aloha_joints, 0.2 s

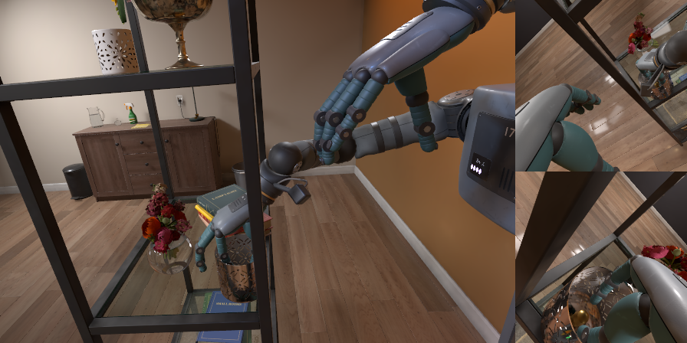R joints 71 15 -67 79 -137 69 -141, 576 20 52, 8 3 -100, 94 34 9, 55, tips 21 11 125, 21 55 126, 4 106 125, -13 107 122, -28 104 102. L joints 131 50 -80 115 -82 101 -114, 372 145 309, 0 0 -100, -100 0 0, 96, tips 15 12 123, 21 -106 124, 4 -106 125, -13 -107 122, -28 -104 102. Torso joints 764. Camera 492 463 410, 5 -93 -36, -100 -3 -8
[2.291, 0.875, -1.389, 2.012, -1.426, 1.765, -1.984, 1.00, 0.015, 0.012, 0.123, 0.021, -0.106, 0.124, 0.004, -0.106, 0.125, -0.013, -0.107, 0.122, -0.028, -0.104, 0.102, 1.246, 0.267, -1.172, 1.382, -2.395, 1.213, -2.454, 0.57, 0.021, 0.011, 0.125, 0.021, 0.055, 0.126, 0.004, 0.106, 0.125, -0.013, 0.107, 0.122, -0.028, 0.104, 0.102, 0.764]

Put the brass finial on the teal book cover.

[2.291, 0.875, -1.389, 2.011, -1.425, 1.765, -1.984, 1.00, 0.015, 0.012, 0.123, 0.021, -0.106, 0.124, 0.004, -0.106, 0.125, -0.013, -0.107, 0.122, -0.028, -0.104, 0.102, 1.220, 0.270, -1.187, 1.379, -2.416, 1.183, -2.445, 0.57, 0.021, 0.011, 0.125, 0.021, 0.055, 0.126, 0.004, 0.106, 0.125, -0.013, 0.107, 0.122, -0.028, 0.104, 0.102, 0.764]
